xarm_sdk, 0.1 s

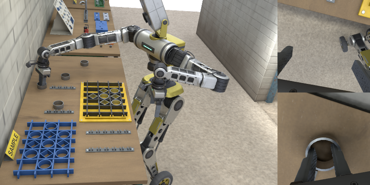R 631 -346 18, 12 0 -99, 1 -100 0, 28. L 325 345 151, 0 0 -100, -49 -87 0, 110. Base. Camera 1223 1248 975, -56 -65 -51, -79 61 10
right.set_servo_cartesian([631.4, -345.9, 18.2, 179.8, -6.9, 0.6])
right.set_gripper_position(214)
left.set_servo_cartesian([325.3, 345.5, 151.3, 179.9, -0.2, -29.5])
left.set_gripper_position(850)
base.move(0.0, 0.0, 0.0)

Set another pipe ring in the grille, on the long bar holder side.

right.set_servo_cartesian([631.4, -345.9, 27.2, 179.7, -6.9, 0.7])
right.set_gripper_position(239)
